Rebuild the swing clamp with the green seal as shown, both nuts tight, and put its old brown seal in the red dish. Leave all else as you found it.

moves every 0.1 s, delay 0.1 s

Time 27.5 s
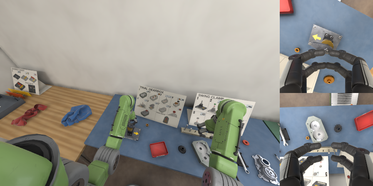C543 R601652318500600500403500525022t518481631i518519630m482519630r482481631e565613254 L479678354500600500402500479008t518513630i518489631m482494629r482506629e461634282

L493501493501442500500
L494501492500442500500
L495501491499441500500
L497501490500441500500e498506494
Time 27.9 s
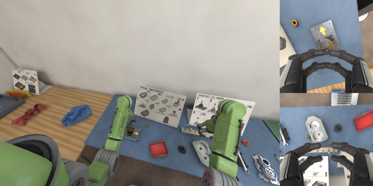C543 R601652318500600500403500525022t518481631i518519630m482519630r482481631e565613254 L476678352500600500449500414008t518513630i518489631m482494629r482506629e460638280

L499501489500442500500e499504493
L502501489500442500500e500504493
L503501490500445500500t500495498i500507496m500505497r500495497
L504501492500458500500t500499499i500503499m500502499r500498499
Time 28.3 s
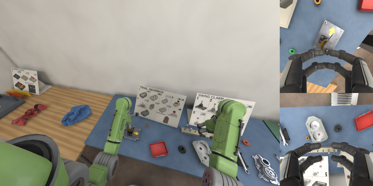C543 R601652319500600500403500525022t518481631i518519630m482519630r482481631e565613255 L475678348500600500529500404008t518512630i518489631m482494629r482506629e459640278

L503501495499474500500t500501500i500501500m500499500r500501500
L502501497499488500500t500502500i500499500
Lt500503500i500498500m500498500r500502500
L500501498t500503500i500497500m500498500r500502500
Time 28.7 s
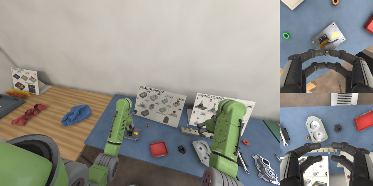C543 R601652318500600500403500525022t518481631i518519630m482519630r482481631e565613254 L476678347500600500559500419010t518513630i518488631m482492630r482507630e459642276

L499500498500500500500t500506500i500494500m500493500r500507500
Lt500504500i500494499m500491500r500510500
Lt500502501i500496500m500492501
Lt500499500i500499500r500505501
